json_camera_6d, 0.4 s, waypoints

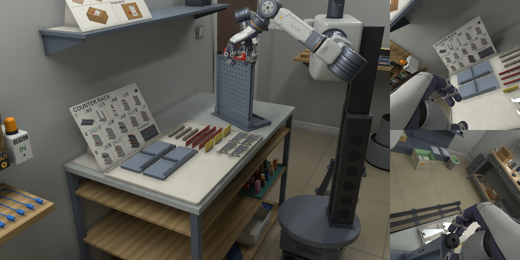R 276 -345 1829, 2 91 40, 18 39 -90, 30, tips 15 24 124, 24 69 126, 6 70 125, -10 41 65, -22 38 59. L 168 -257 1413, 2 92 40, 97 8 -23, 33, tips 15 -23 125, 24 -70 125, 6 -71 125, -10 -40 66, -21 -39 59. Base. Camera 791, -2 -92 -40
{"right": {"position": [0.276, -0.345, 1.829], "rotation": [0.984, -0.091, 0.154, 0.177, 0.393, -0.902], "gripper": 0.030, "thumb": [0.015, 0.024, 0.124], "index": [0.024, 0.069, 0.126], "middle": [0.006, 0.070, 0.125], "ring": [-0.010, 0.041, 0.065], "little": [-0.022, 0.038, 0.059]}, "left": {"position": [0.168, -0.257, 1.413], "rotation": [0.247, -0.390, 0.887, 0.969, 0.082, -0.234], "gripper": 0.033, "thumb": [0.015, -0.023, 0.125], "index": [0.024, -0.070, 0.125], "middle": [0.006, -0.071, 0.125], "ring": [-0.010, -0.040, 0.066], "little": [-0.021, -0.039, 0.059]}, "base": [0.000, 0.000, 0.000]}

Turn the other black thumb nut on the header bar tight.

{"right": {"position": [0.276, -0.344, 1.827], "rotation": [0.559, -0.346, 0.754, 0.829, 0.210, -0.518], "gripper": 0.030, "thumb": [0.015, 0.023, 0.124], "index": [0.024, 0.069, 0.126], "middle": [0.006, 0.070, 0.125], "ring": [-0.010, 0.041, 0.066], "little": [-0.021, 0.038, 0.059]}, "left": {"position": [0.169, -0.257, 1.412], "rotation": [0.247, -0.391, 0.887, 0.969, 0.082, -0.234], "gripper": 0.033, "thumb": [0.015, -0.023, 0.125], "index": [0.024, -0.070, 0.126], "middle": [0.006, -0.070, 0.126], "ring": [-0.010, -0.040, 0.066], "little": [-0.021, -0.039, 0.060]}, "base": [0.000, 0.000, 0.000]}
